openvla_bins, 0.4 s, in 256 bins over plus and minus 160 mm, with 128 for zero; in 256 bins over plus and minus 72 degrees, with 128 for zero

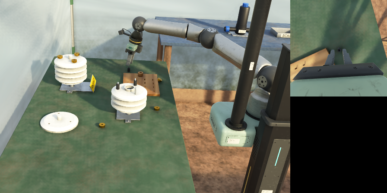R -85 -186 1858, -26 82 51, 30 -43 85, 26. Base. Camera 774, 6 -88 -47

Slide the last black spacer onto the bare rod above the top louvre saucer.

128 129 130 128 128 128 60 128 128 128
